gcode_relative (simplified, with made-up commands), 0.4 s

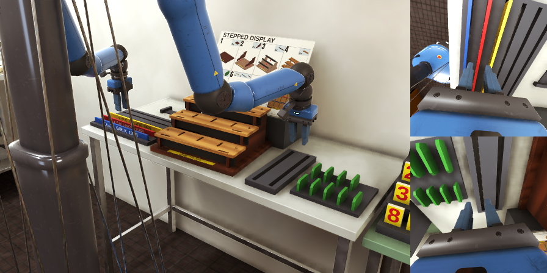R 510 -412 130, 19 -1 -98, 12 99 1, 30. L 542 351 103, 1 0 -100, 98 -18 0, 27. Base. Camera -678 -716 636, 81 44 -39, 48 -88 0

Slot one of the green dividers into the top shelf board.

T1 G91 G1 X-2.1 Y-55.9 Z-39.7 A0.1 B0.8 C-2.4 S29.8
